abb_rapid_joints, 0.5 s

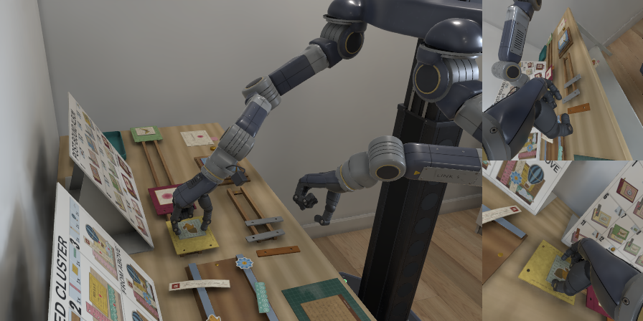R joints -10 61 -70 47 23 -63 63, 619 86 31, 0 0 -100, 100 1 0, 31, tips 15 15 124, 15 78 125, 6 44 68, -10 40 61, -21 40 55. L joints 96 64 -106 120 84 -50 -63, 380 215 103, 35 0 -94, -25 96 -9, 20, tips 17 -23 107, 17 -71 108, 6 -44 74, -10 -40 66, -21 -39 59. Torso joints 590. Base. Camera 815 923 639, -32 -84 -44, -94 33 4
T_ROB_R: MoveAbsJ [-10.1,61.5,-70.4,46.9,23.4,-63.3,63.2], vmax, fine, tool0;
T_ROB_R: g_MoveTo 30.6;
T_ROB_R: Set_thumb [15.1,15.2,124.0];
T_ROB_R: Set_index [14.7,77.7,125.1];
T_ROB_R: Set_middle [6.1,43.9,68.0];
T_ROB_R: Set_ring [-10.0,40.2,60.6];
T_ROB_R: Set_little [-21.0,40.1,54.5];
T_ROB_L: MoveAbsJ [96.3,63.6,-106.0,119.6,83.8,-50.0,-63.0], vmax, fine, tool0;
T_ROB_L: g_MoveTo 19.7;
T_ROB_L: Set_thumb [17.1,-22.7,106.8];
T_ROB_L: Set_index [17.1,-70.9,108.0];
T_ROB_L: Set_middle [6.5,-43.8,74.4];
T_ROB_L: Set_ring [-9.9,-40.4,66.2];
T_ROB_L: Set_little [-21.3,-38.8,59.4];
Set_torso [589.7];
Set_base [0.0,0.0,0.0];

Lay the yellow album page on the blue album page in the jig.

T_ROB_R: MoveAbsJ [-9.5,62.0,-70.0,48.5,23.7,-65.1,62.7], vmax, fine, tool0;
T_ROB_R: g_MoveTo 15.7;
T_ROB_R: Set_thumb [15.4,21.4,123.5];
T_ROB_R: Set_index [15.3,69.4,124.3];
T_ROB_R: Set_middle [6.1,44.9,62.6];
T_ROB_R: Set_ring [-9.9,41.3,57.0];
T_ROB_R: Set_little [-21.4,41.3,50.9];
T_ROB_L: MoveAbsJ [96.3,63.6,-106.0,119.7,83.8,-50.1,-63.0], vmax, fine, tool0;
T_ROB_L: g_MoveTo 19.3;
T_ROB_L: Set_thumb [17.0,-22.5,106.8];
T_ROB_L: Set_middle [6.5,-43.8,74.6];
T_ROB_L: Set_ring [-9.9,-40.4,66.3];
T_ROB_L: Set_little [-21.0,-38.8,59.4];
Set_base [-0.1,-0.1,0.0];
